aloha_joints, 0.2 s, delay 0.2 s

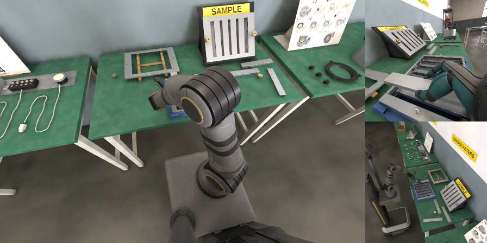R joints -34 18 -6 124 98 -55 19, 507 57 75, 78 1 -62, 1 -100 1, 19, tips 13 18 104, 13 61 105, 6 37 53. Torso joints 466. Base. Camera 5 144 602, 49 -11 -86, -22 -98 0
[-0.601, 0.318, -0.103, 2.156, 1.713, -0.959, 0.325, 0.24, 0.013, 0.018, 0.104, 0.013, 0.061, 0.105, 0.006, 0.037, 0.053, 0.466, 0.000, 0.000, 0.000]

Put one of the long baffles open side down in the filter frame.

[-0.558, 0.352, -0.147, 2.211, 1.598, -0.898, 0.436, 0.05, 0.014, 0.029, 0.102, 0.014, 0.050, 0.102, 0.006, 0.037, 0.053, 0.466, 0.000, 0.000, 0.000]
